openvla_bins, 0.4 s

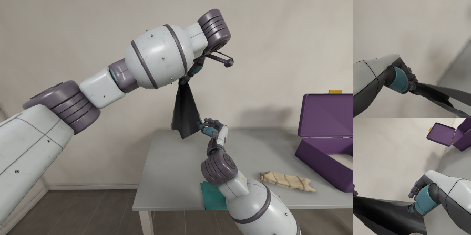R 131 27 610, -46 -40 79, 89 -19 42, 18, tips 21 39 153, 30 77 154, 6 77 155. L 36 -175 599, -47 60 65, -17 66 -73, 0, tips 20 -50 154, 33 -63 155, 6 -62 154. Base. Head 0 24. Camera 1389, 0 -91 -41

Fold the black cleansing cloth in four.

125 129 127 128 128 128 10 128 134 128 128 123 128 128 122 128 128 128 128 128 128 128 0 128 128 128 128 128 128 128 128 128 128 128 128 128 128
